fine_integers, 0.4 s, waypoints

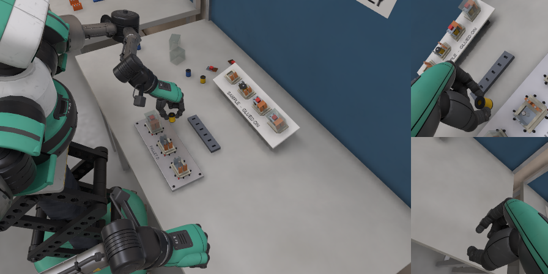R 378 -410 182, 0 0 -100, 96 26 0, 14, tips 15 26 124, 15 67 126, 7 44 74, -10 40 66, -21 39 59. L 396 50 113, 0 4 -100, -100 -2 0, 9, tips 15 -30 124, 15 -63 125, 7 -45 66, -10 -41 59, -22 -41 53. Base. Camera 361 -641 846, 13 62 -77, 98 -18 2
37810,-40957,18213,-19071,-24955,-21,1412,1531,2636,12406,1491,6731,12561,656,4364,7435,-986,3992,6602,-2096,3902,5942,39589,5045,11291,-22291,21773,460,855,1538,-3017,12392,1527,-6276,12493,667,-4469,6589,-1028,-4139,5864,-2154,-4067,5325,0,0,0

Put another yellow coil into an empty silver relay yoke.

37793,-40956,18218,-19071,-24952,-37,1360,1548,2619,12409,1475,6699,12554,660,4270,7278,-999,4045,6545,-2063,3904,5947,36391,1036,8867,-22723,21267,656,0,1526,-3543,12269,1630,-5851,12353,659,-4414,6617,-1049,-4161,5843,-2111,-4064,5317,0,-3,1
